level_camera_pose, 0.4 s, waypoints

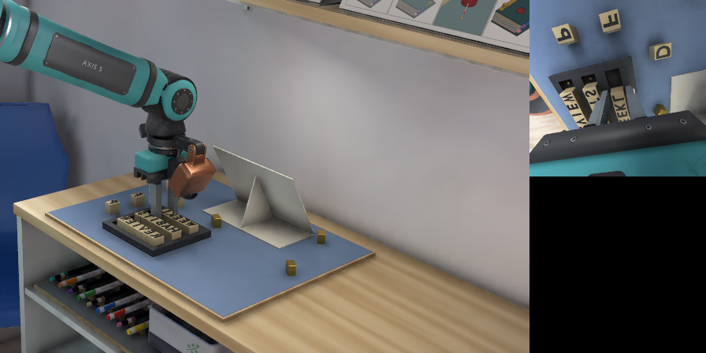R -141 672 1513, 1 100 0, 70 0 71, 29. Camera 1490, 3 36 93, 100 -7 0
R465668628501600500570500571029

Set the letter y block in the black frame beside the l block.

R465664629501600500570500571029
